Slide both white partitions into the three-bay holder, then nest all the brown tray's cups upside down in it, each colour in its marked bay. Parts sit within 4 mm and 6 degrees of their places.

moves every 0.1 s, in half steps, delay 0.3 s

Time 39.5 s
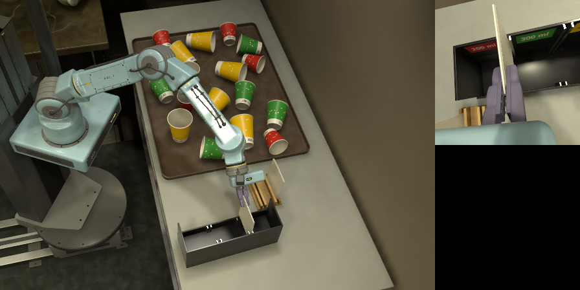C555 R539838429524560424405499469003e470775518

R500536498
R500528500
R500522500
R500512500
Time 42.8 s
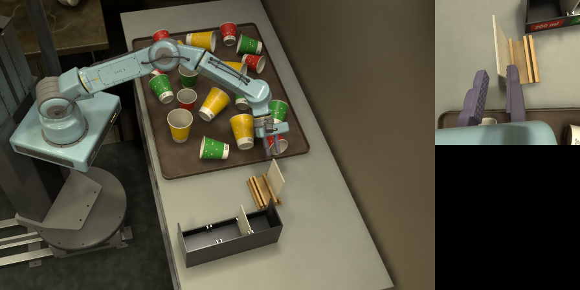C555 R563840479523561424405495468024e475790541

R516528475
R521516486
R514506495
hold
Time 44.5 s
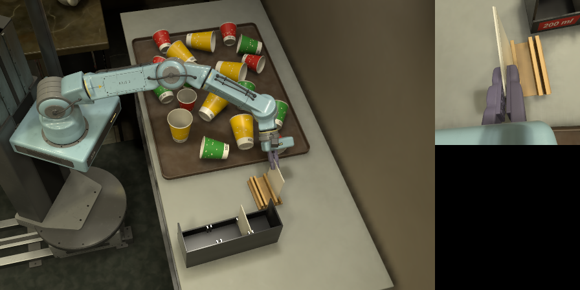C555 R568848473521561423405494469003e480801534

R478384478
R465388466500500498500
R450404452e462416499
R437420440502500498500e456416499
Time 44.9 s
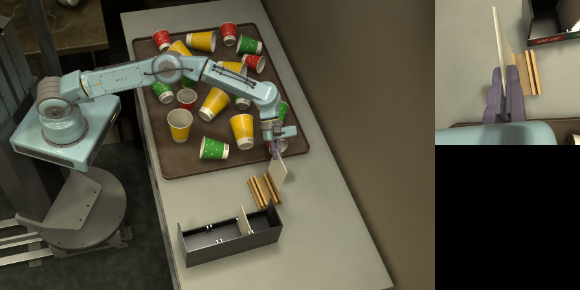C555 R566827471521561424405494469003e476789531

R425444429502500498500e451416494
R416464422502500496500
R412484420
R412498418500502498500
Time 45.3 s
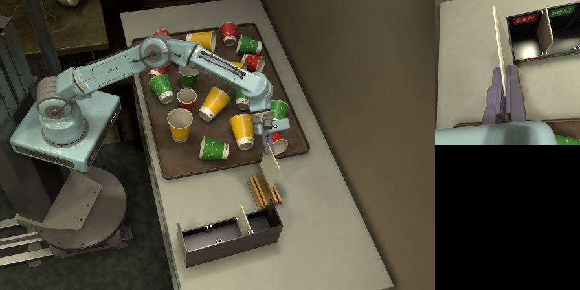C555 R552809458522561424405496469003e467770530

R412508418500502498500
R412514418502500498500
R418520424
R427526431500500498500
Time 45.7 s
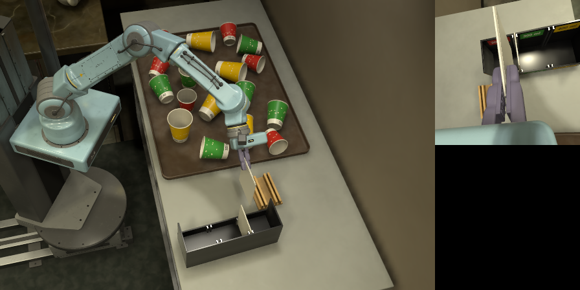C555 R533808440523561424405498470003e457757526

R444526448
R459520463
R478512480
hold
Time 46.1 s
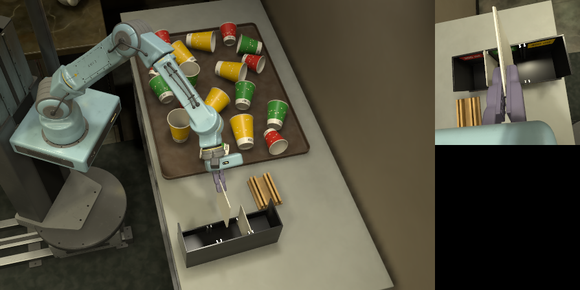C555 R517813426524561425405500469003e452752520

hold
hold
hold
R502508494
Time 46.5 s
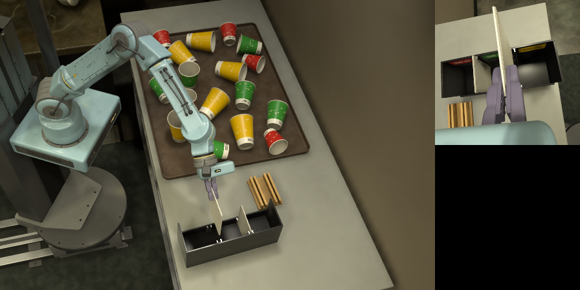C555 R514815423524561425405500469003e452752518

R503518490
R501532492
R500540498
R500546500
R500550498
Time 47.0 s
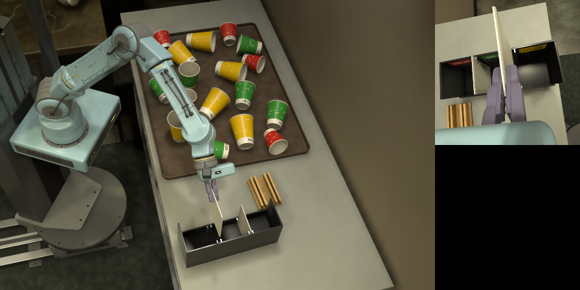C555 R515817422524561425405500469003e454754517

R502554496
R502552494
R502550496
R500550500
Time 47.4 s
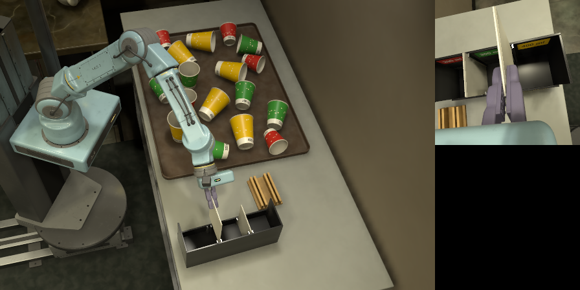C555 R515828421524561425405500469003e460760518

R500550500
R500548500
R500544502
R500536502
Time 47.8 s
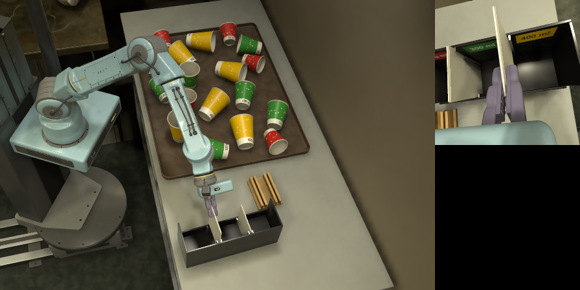C555 R515839420524561425405500469003e465768519

R500528502
R500522502
R500512500
hold
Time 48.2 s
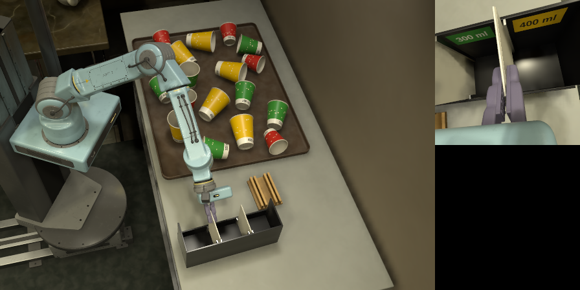C555 R515848421524561425405500469003e469774520

hold
R500500500
hold
hold
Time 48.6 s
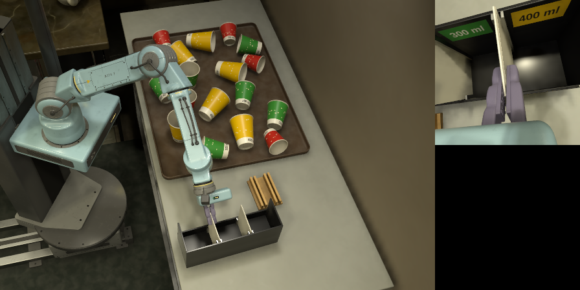C555 R515850421524561425405500469003e470775520

hold
R500500500500500500510
R500500500500500500507
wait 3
R494498504
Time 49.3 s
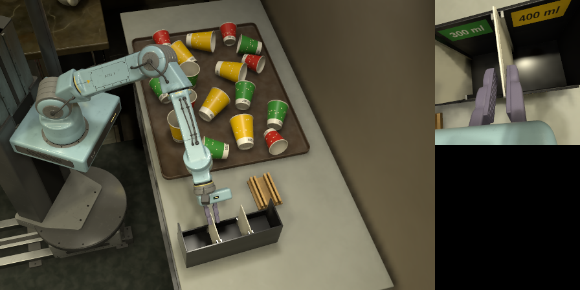C555 R515850421524561425405500469013e470775520

R489490515
R485470537
R488460559502500502500
R502462578504502502500
R519478591514502503540
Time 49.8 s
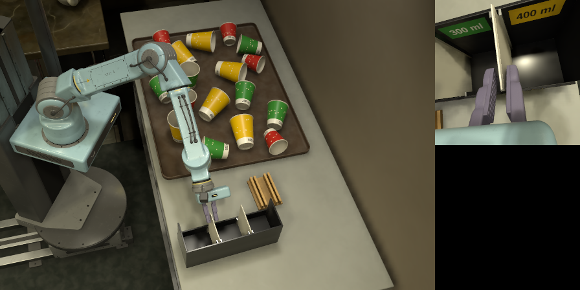C555 R513847425524561425405500469013e468772524

R532498606533504506540
R536510612547506509540
R541516619553506510540e470462444
R541518623555506512534e486486451
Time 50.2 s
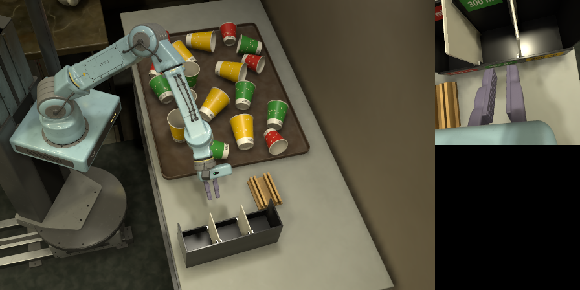C555 R516842444522570432404501471023e460760529

R541522621557508512500e501502454
R543522619559508512500e513516457
R543520621557508514500
R541520619555508514500
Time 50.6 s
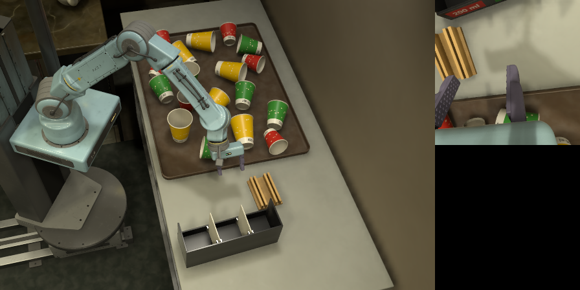C555 R525846470512593464403504477070e456756519

R539518615551510514500
R536516602541508513500
R530514578527504508500
R520510555514502503500
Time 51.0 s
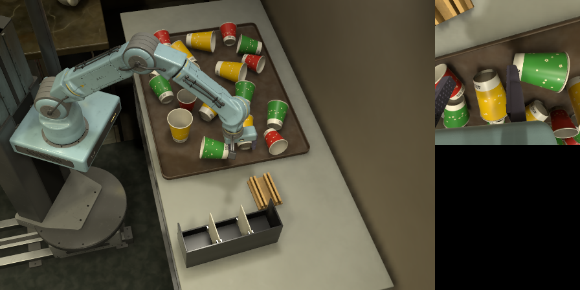C555 R534850495501600502401502484070e462763513

R510504525
hold
hold
hold
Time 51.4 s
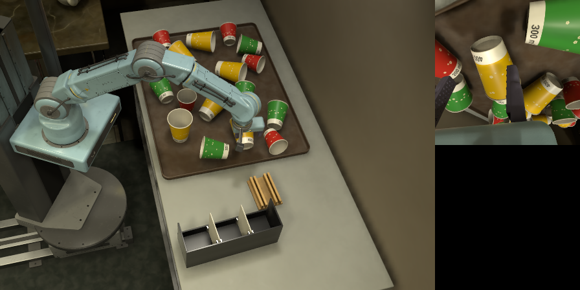C555 R538852508498599515401500486070e466769513

R498532506
R499564510
R499580512
R499572510e521534508
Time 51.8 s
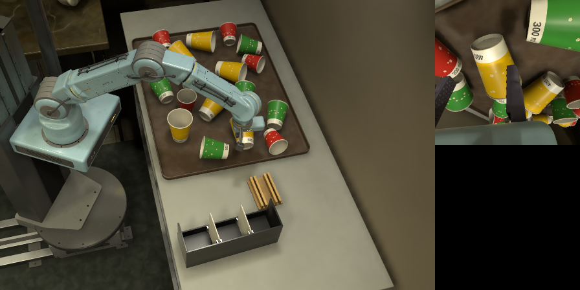C555 R538854508498599515401500486070e466769513

R501558510500500500500
R507540508
R506518504
R502506502
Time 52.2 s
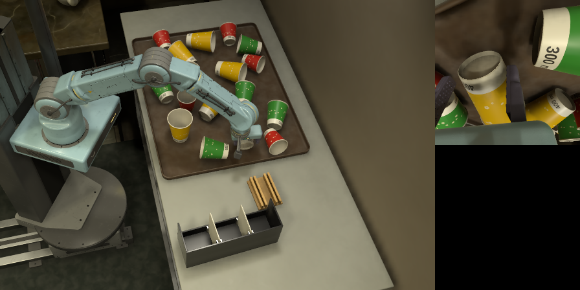C555 R538870511498599515401500486070e471777514

hold
R500500500500500500493
hold
hold
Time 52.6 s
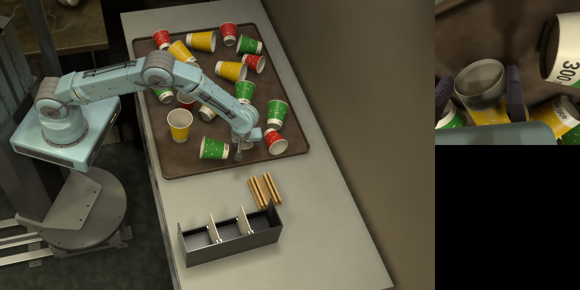C555 R539873511498599515401500486070e472779515

hold
R500500500500500500496
hold
hold
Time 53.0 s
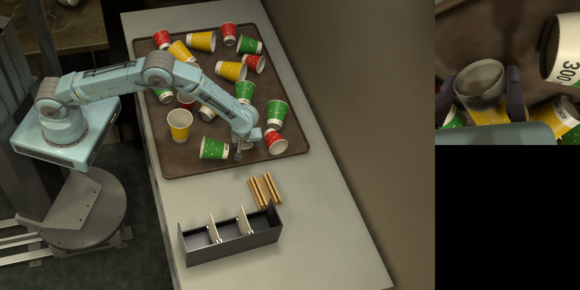C555 R539873511498599515401500486063e472779515

hold
hold
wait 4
R500462500
R500422500
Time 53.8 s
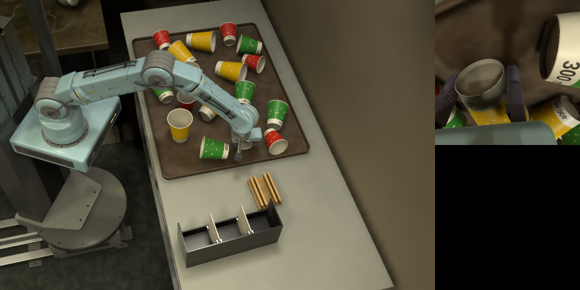C555 R539873511498599515401500486059e472779515

R500390498498500500500
R500380498492502505500
R498376494471506512500
R495380488449510520500
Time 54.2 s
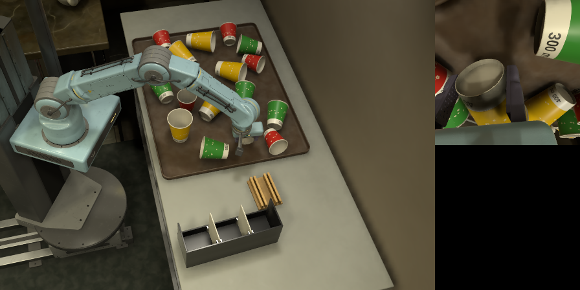C555 R539858511498599514401500486059e468771515

R490388475433512521500
R483396455423512520500e502510580
R469412432421510514500e495502573
R459426413418506508500
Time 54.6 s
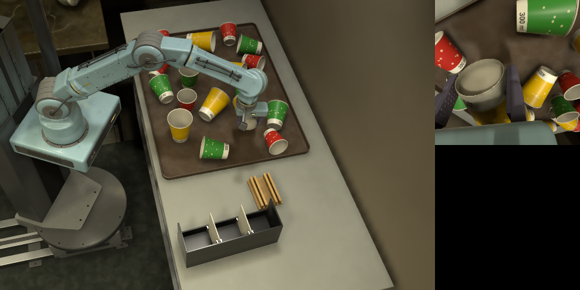C555 R538832508486597482401485496059e465767527

R450442391416500504500
R449456383418494498500
R449472383425486493500
R449480385431478491500
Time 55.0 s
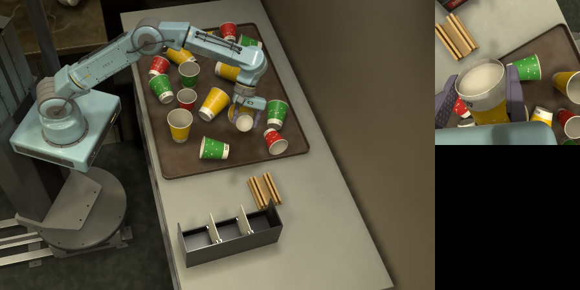C555 R529815490479570432402482512059e461765541

R456488399443474490500
R463492410455472491500
R466494418463470491500e500514532
R471498430473472492500e506520528
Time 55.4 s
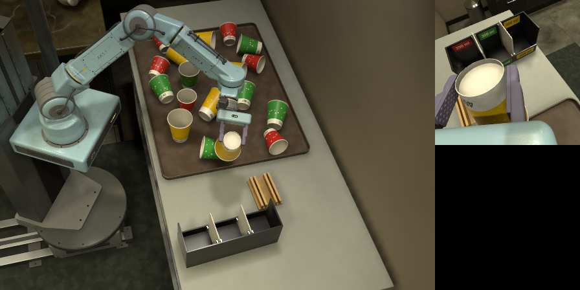C555 R519809466493529404400493505059e456761548

R476502442484476495500e509518515
R478500445488478495500e510516505
R478500447488478495500
R475504440490480497500
